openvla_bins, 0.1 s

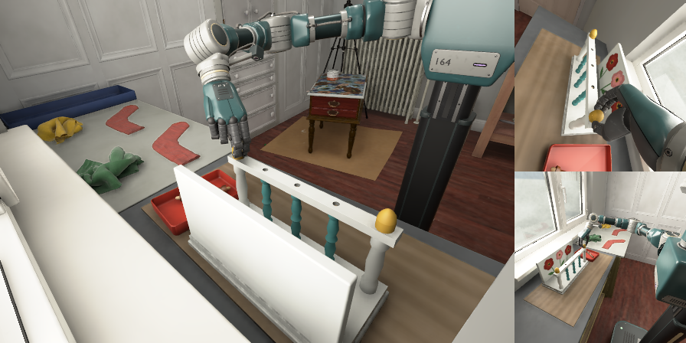R -43 -51 587, 5 83 55, 34 50 -79, 19, tips 14 31 124, 24 66 125, 6 65 124, -10 40 59, -21 40 54. Base. Camera 484, -5 -83 -55

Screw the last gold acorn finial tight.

128 128 128 130 153 145 12 128 128 128 128 128 128 128 128 128 128 128 128 128 129 127 128 128 128
